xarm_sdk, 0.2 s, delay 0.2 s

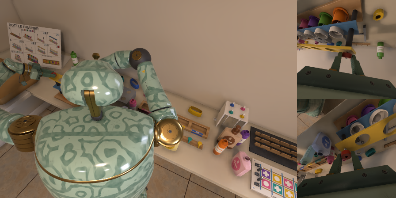R 413 70 204, 31 -28 -91, 70 71 2, 29. L 582 391 189, 44 -70 -57, 85 53 0, 29. Base. Camera -258 -113 902, 67 -9 -74, -5 -100 8
right.set_servo_cartesian([413.2, 69.8, 203.8, 178.9, 24.8, 134.8])
right.set_gripper_position(226)
left.set_servo_cartesian([581.9, 390.8, 189.2, -180.0, 55.4, 122.1])
left.set_gripper_position(220)
base.move(0.0, 0.0, 0.0)

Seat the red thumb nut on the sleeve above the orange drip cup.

right.set_servo_cartesian([414.0, 67.8, 202.4, 179.1, 24.6, 134.8])
right.set_gripper_position(193)
left.set_servo_cartesian([581.4, 390.6, 188.4, -180.0, 55.3, 121.9])
left.set_gripper_position(191)
base.move(-0.1, 0.0, 0.0)
